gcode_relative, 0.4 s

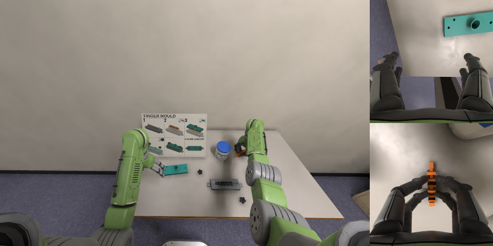R 623 -381 23, 0 0 -100, 84 55 0, 13, tips 18 -14 146, 18 15 147, -18 14 146, -18 -13 146. L 418 191 138, 0 0 -100, 0 -100 0, 126, tips 18 74 147, 18 -74 147, -18 -74 147, -18 74 147. Base. Camera 118 0 747, 74 1 -67, 2 -100 0

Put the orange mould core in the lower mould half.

T1 G91 G1 X0.4 Y0.4 Z12.7 A0.0 B0.0 C0.0 S0.4
T1 M100 (ring) 0.0 -0.3 0.7
